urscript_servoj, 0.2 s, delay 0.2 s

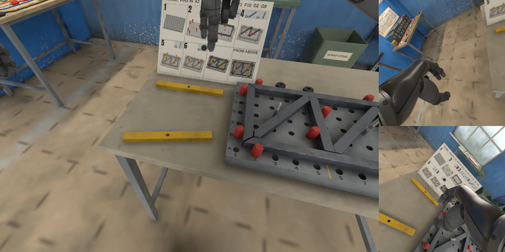R joints 119 22 -75 88 76 -96 63, 538 -41 283, 2 2 -100, 100 3 2, 42, tips 14 18 124, 24 75 125, 7 75 126, -10 40 66, -22 39 59. L joints 147 73 -111 109 83 -88 50, 463 391 233, 0 0 -100, -96 -29 0, 40, tips 15 -19 125, 24 -74 125, 6 -74 126, -10 -40 66, -22 -39 59. Torso joints 207. Base. Head 0 41. Camera 141 2 441, 67 0 -74, 0 -100 0
servoj([2.0806, 0.3799, -1.3043, 1.5434, 1.3183, -1.6792, 1.0991]) # right
rq_move(143) # right
set_thumb([0.014, 0.018, 0.124]) # right
set_index([0.024, 0.075, 0.125]) # right
set_middle([0.007, 0.075, 0.126]) # right
set_ring([-0.010, 0.040, 0.066]) # right
set_little([-0.022, 0.039, 0.059]) # right
servoj([2.5693, 1.2735, -1.9287, 1.9111, 1.4516, -1.5337, 0.8693]) # left
rq_move(149) # left
set_thumb([0.015, -0.019, 0.125]) # left
set_index([0.024, -0.074, 0.125]) # left
set_middle([0.006, -0.074, 0.126]) # left
set_ring([-0.010, -0.040, 0.066]) # left
set_little([-0.022, -0.039, 0.059]) # left
set_torso([0.207])
set_base([0.000, 0.000, 0.0000])
set_head([-0.0001, 0.7091])

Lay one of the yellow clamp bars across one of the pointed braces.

servoj([2.0460, 0.2373, -1.3618, 1.6313, 1.2704, -1.6837, 1.3263]) # right
set_thumb([0.015, 0.018, 0.124]) # right
set_middle([0.007, 0.076, 0.126]) # right
set_ring([-0.010, 0.040, 0.065]) # right
servoj([2.5659, 1.2716, -1.9308, 1.9116, 1.4503, -1.5305, 0.8719]) # left
set_middle([0.006, -0.075, 0.126]) # left
set_little([-0.021, -0.039, 0.059]) # left
set_torso([0.208])
set_base([0.000, 0.000, -0.0002])
set_head([0.0022, 0.7089])
